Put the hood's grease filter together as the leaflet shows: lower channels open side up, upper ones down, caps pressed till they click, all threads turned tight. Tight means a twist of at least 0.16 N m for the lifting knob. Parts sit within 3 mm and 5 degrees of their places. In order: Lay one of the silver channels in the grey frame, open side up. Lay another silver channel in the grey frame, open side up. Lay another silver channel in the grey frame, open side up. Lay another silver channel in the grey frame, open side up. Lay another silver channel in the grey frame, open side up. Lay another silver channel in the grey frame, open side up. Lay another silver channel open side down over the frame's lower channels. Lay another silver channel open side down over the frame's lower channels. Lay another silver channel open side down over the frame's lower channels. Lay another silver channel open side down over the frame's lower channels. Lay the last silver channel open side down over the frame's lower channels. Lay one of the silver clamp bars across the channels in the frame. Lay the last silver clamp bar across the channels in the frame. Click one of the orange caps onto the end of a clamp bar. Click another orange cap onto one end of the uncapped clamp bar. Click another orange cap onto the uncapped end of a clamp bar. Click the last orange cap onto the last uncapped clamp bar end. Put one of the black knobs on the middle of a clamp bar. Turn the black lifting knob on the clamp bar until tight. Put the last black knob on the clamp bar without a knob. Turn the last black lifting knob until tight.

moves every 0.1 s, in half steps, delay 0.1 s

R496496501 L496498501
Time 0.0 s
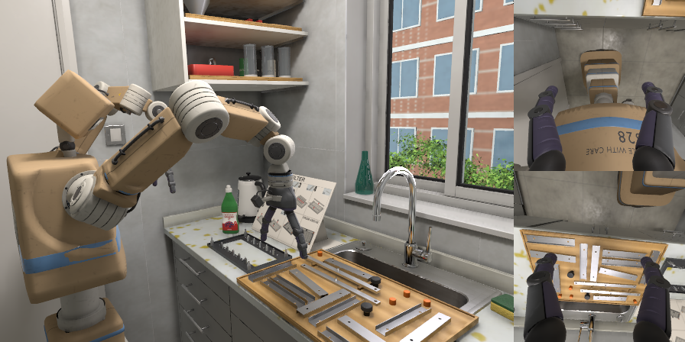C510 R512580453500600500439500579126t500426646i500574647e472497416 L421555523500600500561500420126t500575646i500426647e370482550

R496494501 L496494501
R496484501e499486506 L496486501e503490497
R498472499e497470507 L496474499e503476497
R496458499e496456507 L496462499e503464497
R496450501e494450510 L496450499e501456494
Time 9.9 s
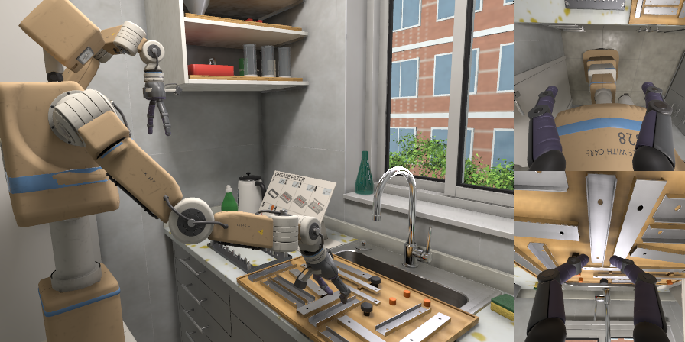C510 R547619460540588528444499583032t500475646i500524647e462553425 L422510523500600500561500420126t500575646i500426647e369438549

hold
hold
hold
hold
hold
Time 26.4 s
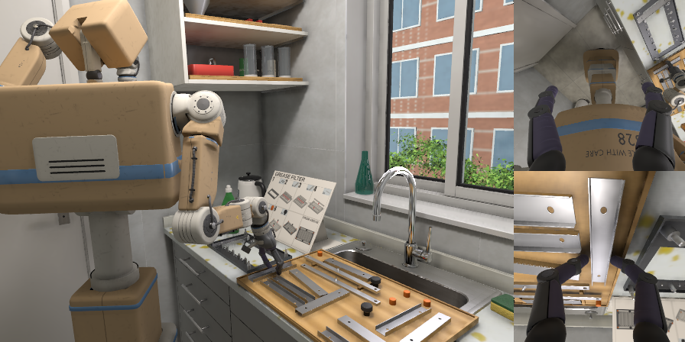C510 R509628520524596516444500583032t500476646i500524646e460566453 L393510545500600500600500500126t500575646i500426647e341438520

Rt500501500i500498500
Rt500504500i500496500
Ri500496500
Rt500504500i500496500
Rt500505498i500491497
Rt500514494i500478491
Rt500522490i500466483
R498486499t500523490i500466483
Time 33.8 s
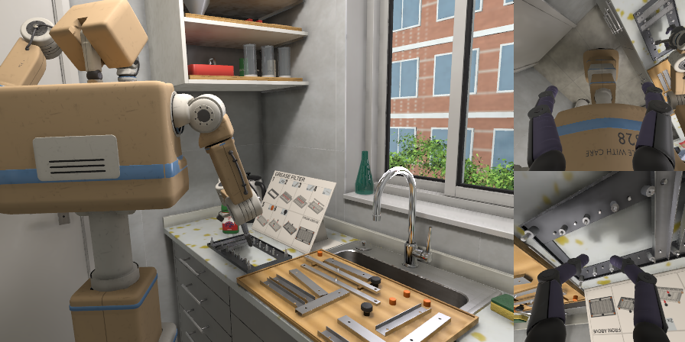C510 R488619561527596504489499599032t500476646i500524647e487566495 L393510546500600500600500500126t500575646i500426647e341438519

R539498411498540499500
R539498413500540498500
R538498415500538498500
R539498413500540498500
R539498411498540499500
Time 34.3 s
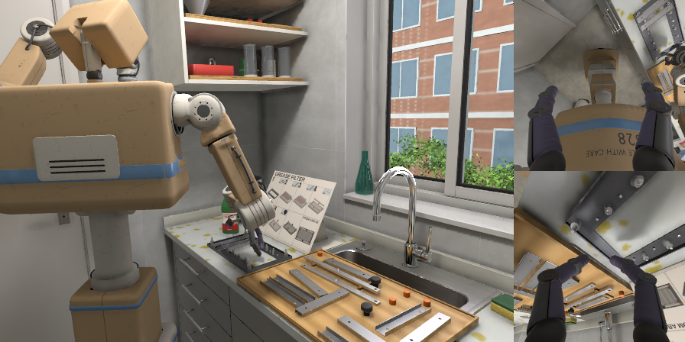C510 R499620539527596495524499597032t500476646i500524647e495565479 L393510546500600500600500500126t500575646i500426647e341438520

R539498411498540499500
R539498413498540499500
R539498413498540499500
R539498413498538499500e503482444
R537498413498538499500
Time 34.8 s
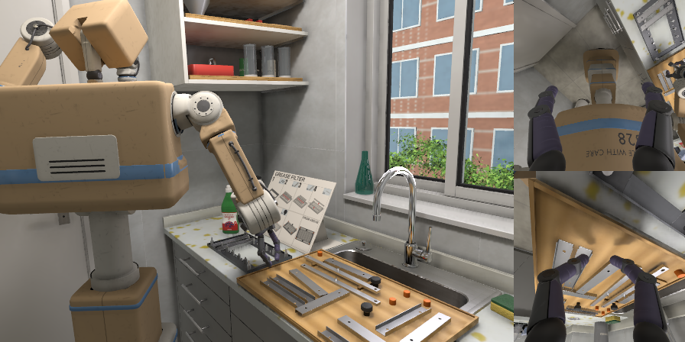C510 R509620516523596484556500583032t500476646i500524647e498561462 L393510546500600500600500500126t500575646i500426647e341438520

R537498413498538499500
R536500418498536499500
R532504425497532497500
R524510443497526497500
R514514464498518499500
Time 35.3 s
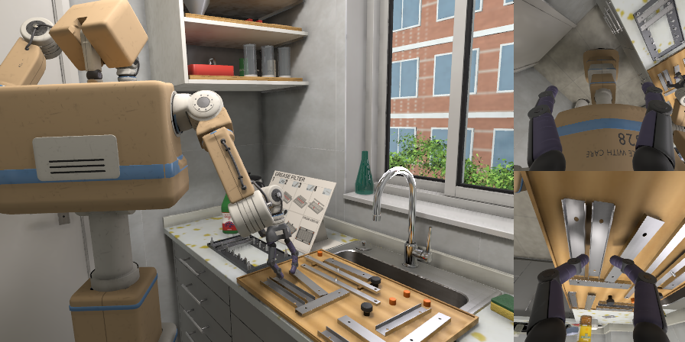C510 R518620495517596477579500561032t500476646i500524647e494558449 L393510545500600500600500500126t500575646i500426647e341438520

R507508484
R501500496500502498500
hold
hold
R502504501
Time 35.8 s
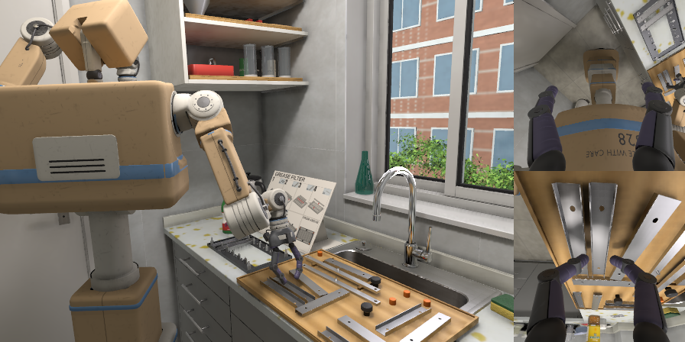C510 R520622493517595475583500556032t500476646i500524647e491559448 L393510546500600500600500500126t500575646i500426647e341438520

R505512505
R503514503
R500512500
R500508498
R500506498
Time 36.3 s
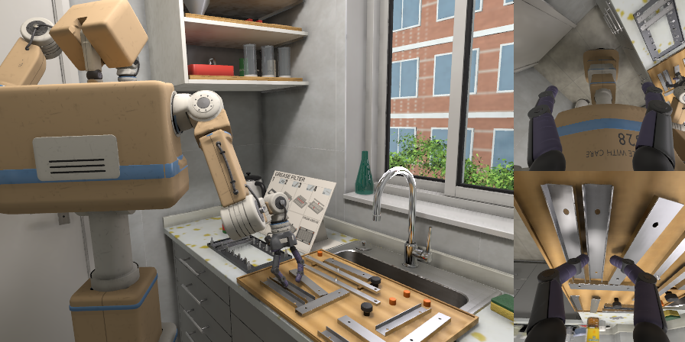C510 R521626493517595475582500557032t500476646i500524647e489561450 L393510546500600500600500500126t500575646i500426647e341438520

R500506500
R502506501
R503506503t500499500
R502508501
hold
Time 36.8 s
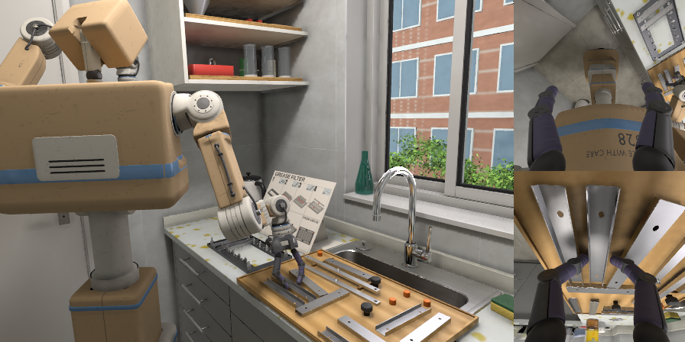C510 R522628494517595475582500557032t500475646i500524647e487562452 L393510546500600500600500500126t500575646i500426647e341438520

R500500498
Ri500501500
hold
Rt500505500i500495500
hold
Rt500505500i500495500
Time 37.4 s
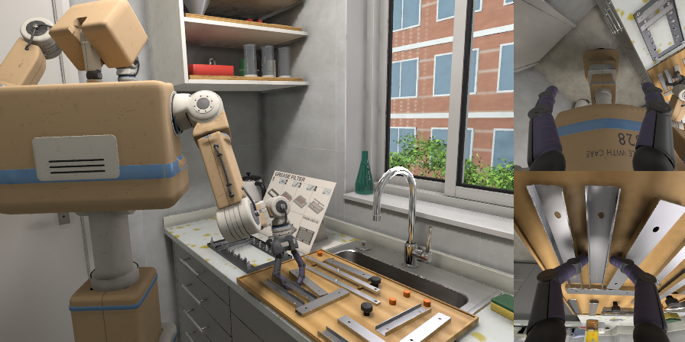C510 R522628494517595475582500557031t500476646i500523647e486563453 L393510546500600500600500500126t500575646i500426647e341438520

Rt500504499i500493498
Rt500513495i500480492
Rt500522490i500468484
R498496499t500520491i500470486
R498480500t500513495i500480492
R495464505502496500500t500509497i500484495
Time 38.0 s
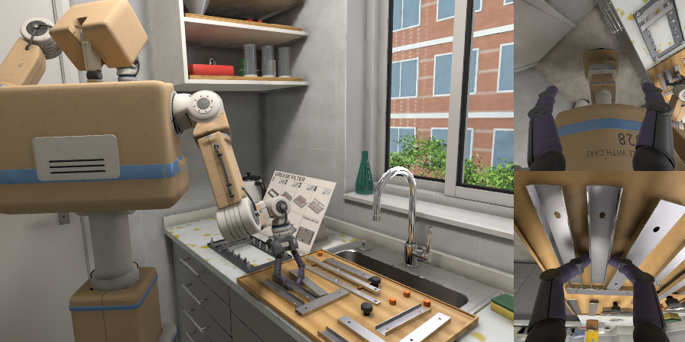C510 R522628494517595475582500557024t500480645i500520646e486563453 L393510546500600500600500500126t500575646i500426647e341438520

R484454526502488500500
R471456550500480500500t500511496i500482493
R464468566498472500500t500514494i500478491
R461482577500466500500t500517493i500475489
R460492575500464502500t500519492i500472487e523508552
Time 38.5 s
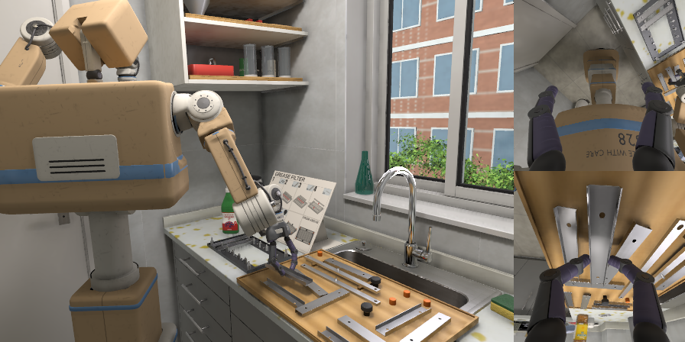C510 R518620503520595478574500567024t500479646i500520646e497559454 L393510545500600500600500500126t500575646i500426647e341438520

R462494573500462502500t500521491i500469485
R464496566500462502500t500523490i500466483
R464496566502462501500
R465496562502462501500
R467496559502462501500
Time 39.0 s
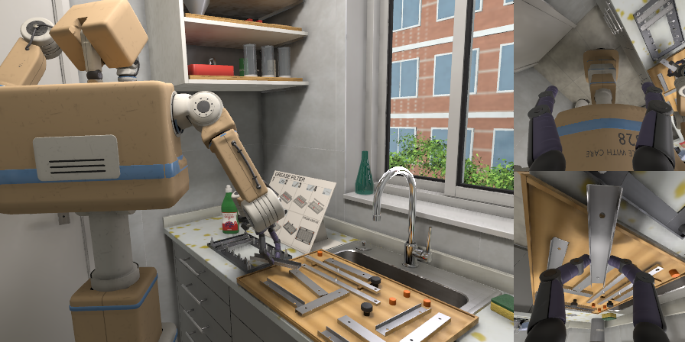C510 R509619522526595485549500587023t500480645i500520646e501561466 L393510546500600500600500500126t500575646i500426647e341438520

R469496559500462502500
R469496559500462500500
R469496559502462500500
R468496557502462501500
R468496557500462502500
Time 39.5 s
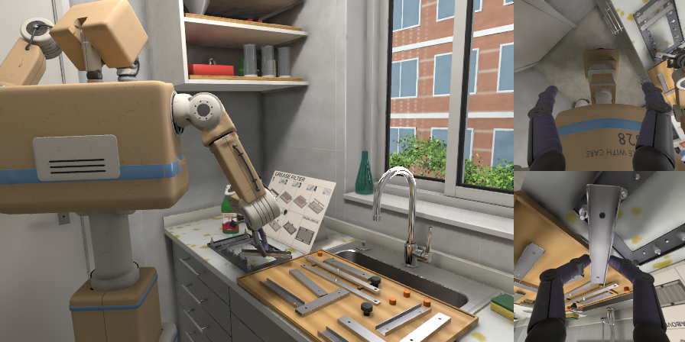C510 R501619538530595495517500599023t500480645i500520646e498564477 L393510546500600500600500500126t500575646i500426647e341438520

R468496557500462500500
R469496559502462500500
R467496559502462501500
R465496562500462502500
R464496566500462500500
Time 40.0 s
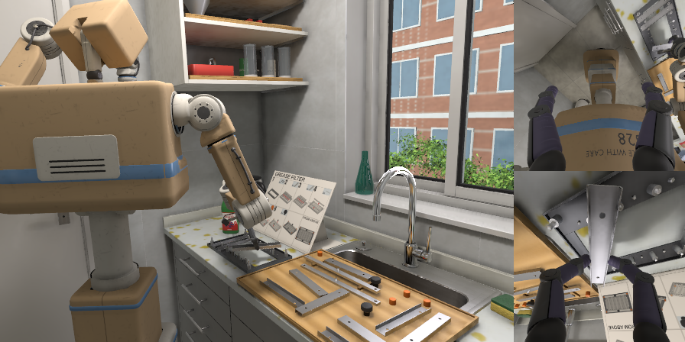C510 R493619554529596505483500598023t500480645i500520646e493566486 L393510546500600500600500500126t500575646i500426647e341438520

R463496570502462500500
R462496573502462501500
R462502573502466501500
R464510566502472500500
R474518545502482500500
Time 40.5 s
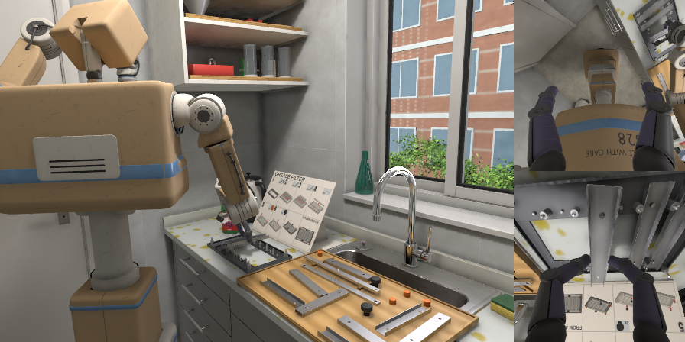C510 R484620573526596514451500587023t500480645i500520646e484566498 L393510546500600500600500500126t500575646i500426647e341438519

R486522520
R495516505
R498504499
R500496498500498500500
R499496496
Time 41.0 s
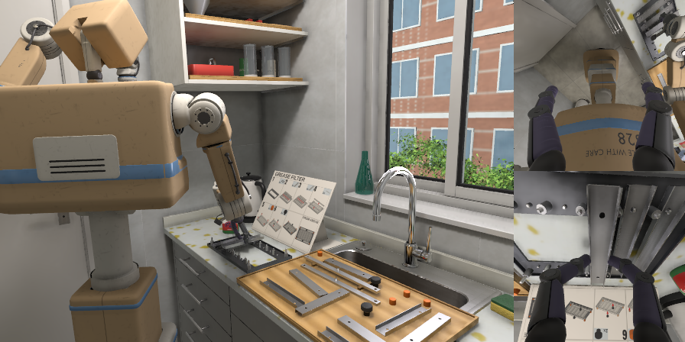C510 R481624579525596517444500583023t500480645i500520646e480566503 L393510546500600500600500500126t500575646i500426647e341438519

R498496499500500500500
R497498497
R499502496
R499506496502500500500
R499506496
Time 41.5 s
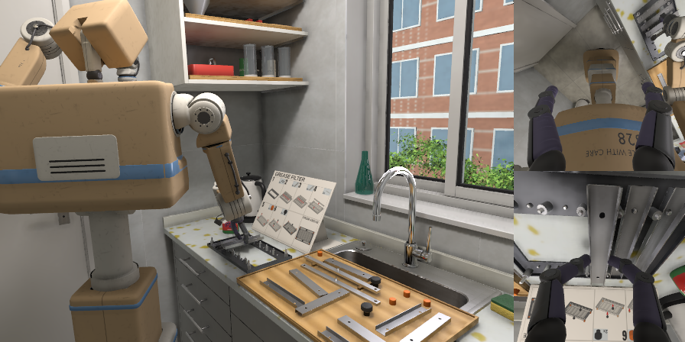C510 R481625579524596516444500583023t500480645i500520646e480566503 L393510546500600500600500500126t500575646i500426647e341438519

R497508497
R497508497500498498500
R498508499
R500508498
R498508499
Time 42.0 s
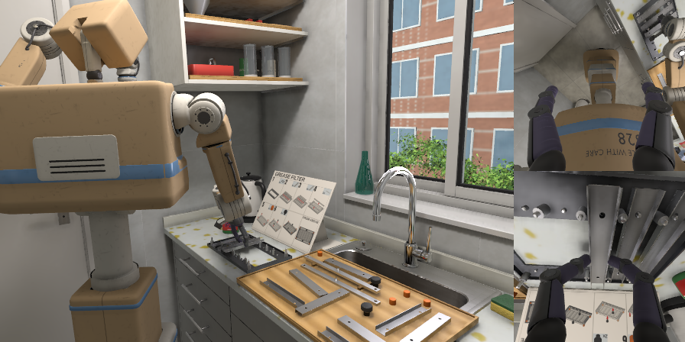C510 R481628579525595517443500582023t500480645i500520646e480566503 L393510546500600500600500500126t500575646i500426647e341438519

R499508496
R500508498
R498508499
R498504499
R498496499
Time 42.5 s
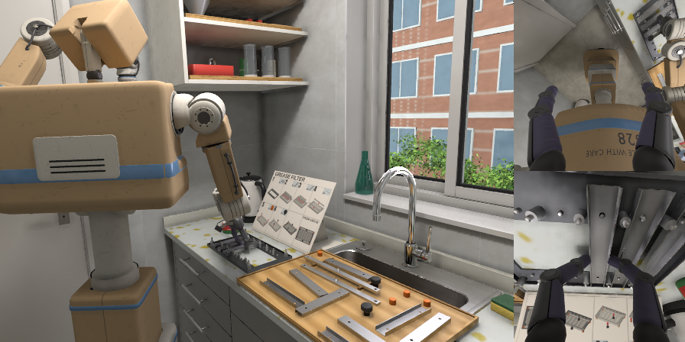C510 R481631579525595517443500582023t500479645i500519646e479566503 L393510546500600500600500500126t500575646i500426647e341438519

hold
hold
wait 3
Rt500521491i500469485
Rt500510497i500485495
Rt500499500i500501500
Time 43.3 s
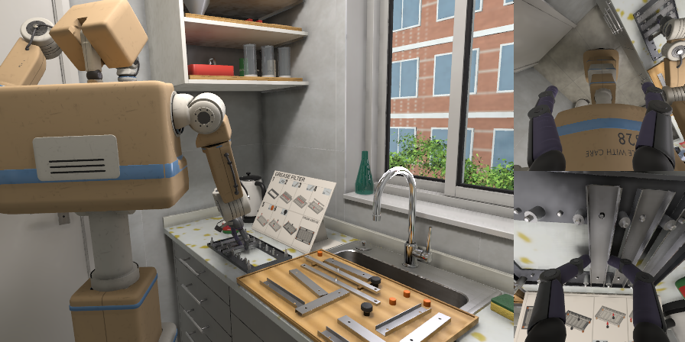C510 R481631579525595517443500582023t500479645i500519646e479566503 L393510546500600500600500500126t500575646i500426647e341438519

Rt500498500i500503500
hold
Rt500500499
hold
R499486496
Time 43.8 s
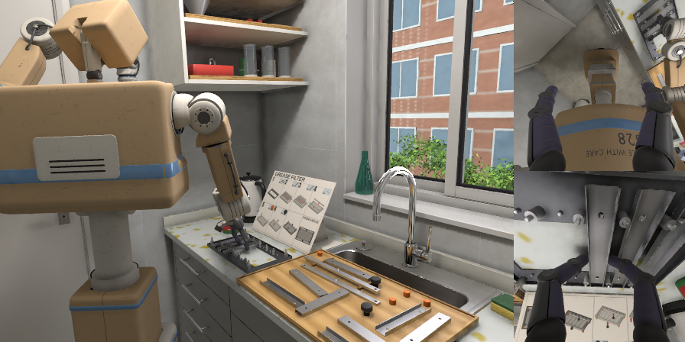C510 R481631579525595517443500582028t500476646i500520645e479566503 L393510546500600500600500500126t500575646i500426647e341438519

R499468496i500503501
R504452481500506500500t500501500
R511444458500514500500t500500501i500502501
R521456433500524500500
R528474417500532500500t500499501i500501500
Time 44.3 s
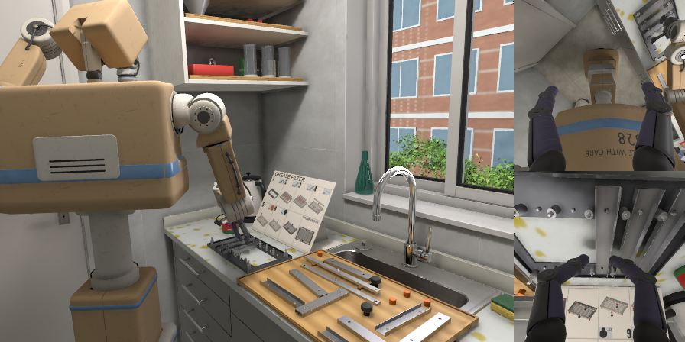C510 R482623575526595516447500585030t500476645i500523646e482566500 L393510546500600500600500500126t500575646i500426647e341438519

R528490411500538500500
R525496416498540500500
R524498420498540499500
R523498425498538499500
R522498427500540500500
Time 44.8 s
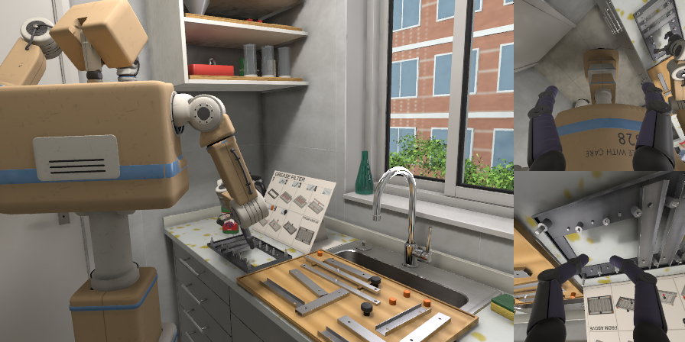C510 R489620555529595508476499597032t500475646i500524646e492566486 L393510545500600500600500500126t500575646i500426647e341438520

R521496431500540500500
R521496433498538500500
R521498433498538499500
R521498433498538499500
R521498433500538500500
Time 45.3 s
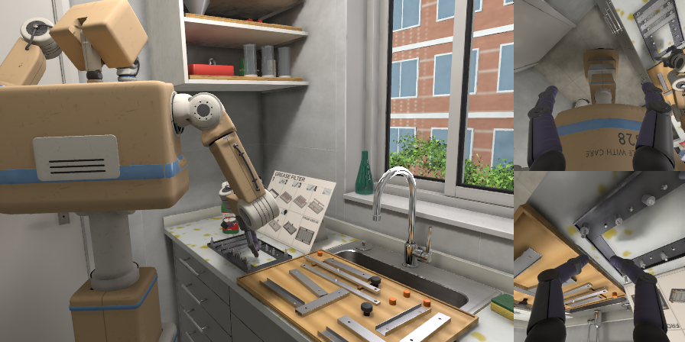C510 R495619537529596498510499600032t500475646i500524646e498563476 L393510546500600500600500500126t500575646i500426647e341438520

R520498436500538500500
R521498433500538498500
R521496433498538499500
R521496431500538500500
R522498429500538500500e506484455
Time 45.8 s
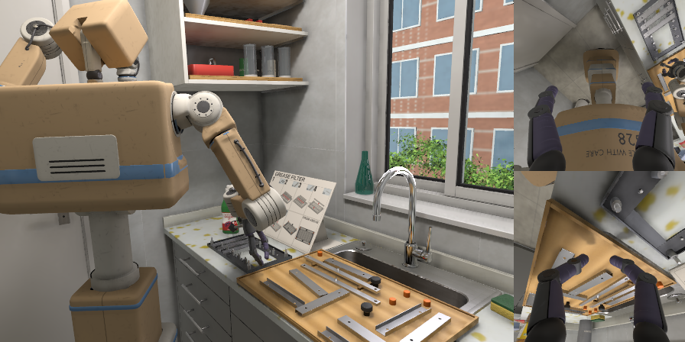C510 R501619520527595488543500590032t500475646i500524646e502560465 L393510546500600500600500500126t500575646i500426647e341438520

R524498427500538498500
R525498424498538499500
R526498420498538500500
R526500418500536500500
R524502420500532498500
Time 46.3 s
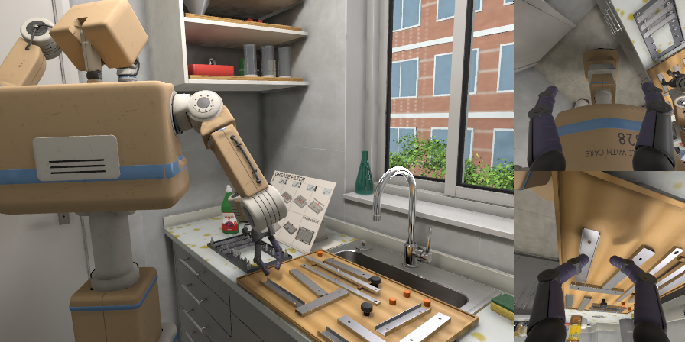C510 R508620501520596479571500570032t500475646i500524646e500556451 L393510546500600500600500500126t500575646i500426647e341438520

R519508434500524498500
R514512454498514499500
R509510475498506499500
R504504489500502498500
hold
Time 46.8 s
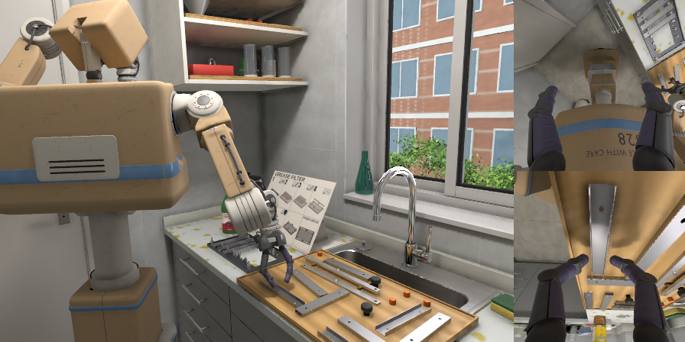C510 R512622487516596475583500556032t500475646i500524646e492555442 L393510546500600500600500500126t500575646i500426647e341438520

R498498499
hold
hold
R496510501
R494522501
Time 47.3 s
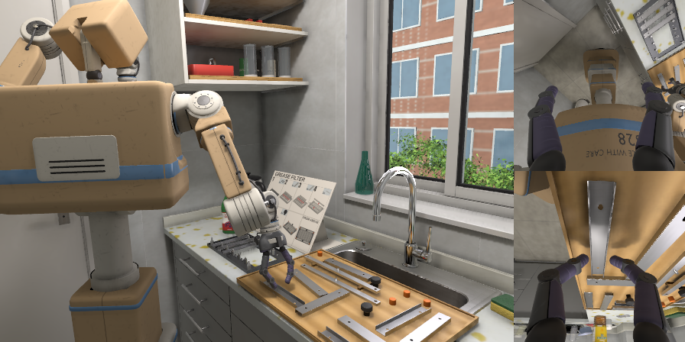C510 R513622486517596476583500556032t500475646i500524646e492555441 L393510546500600500600500500126t500575646i500426647e341438520

R494526501
R496520501500500500500
R498512499
R500506498
hold
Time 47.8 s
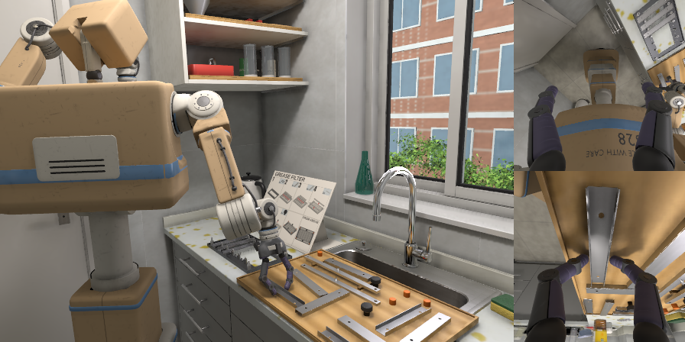C510 R512628487516596475583500556032t500475646i500524646e486558444 L393510546500600500600500500126t500575646i500426647e341438520

hold
R497498497
Rt500506500i500495500
hold
Rt500506500
Rt500505498i500493498
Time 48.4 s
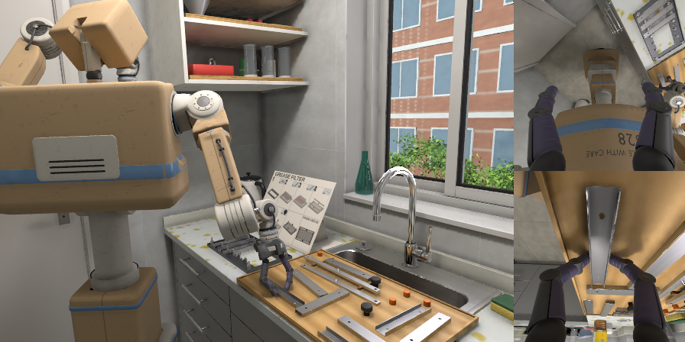C510 R512628487516596475583500556027t500478647i500522647e486559444 L393510546500600500600500500126t500575646i500426647e341438520

Rt500514494i500479492
Rt500522490i500468485
R498488500t500519492i500472487
R498472500t500512496i500481493
R493458516500494500500t500509497i500485495
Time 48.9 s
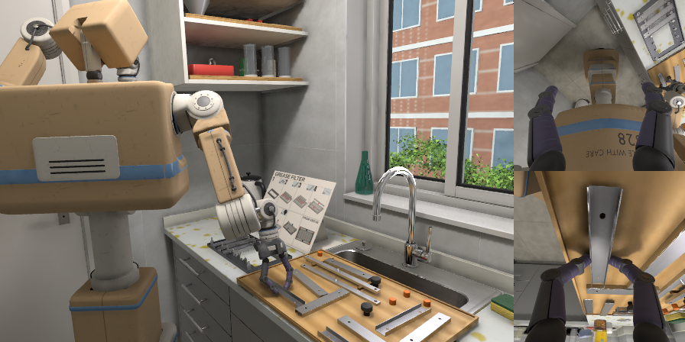C510 R512627487517596475583500556024t500480646i500521646e486558444 L393510546500600500600500500126t500575646i500426647e341438520

R485454541500484500500
R479460560500474500500t500512496i500481493
R476474573500466500500t500515494i500478491
R474488574500464500500t500517493i500475489e532510556
R474494572500462502500t500519492i500472487e520514557
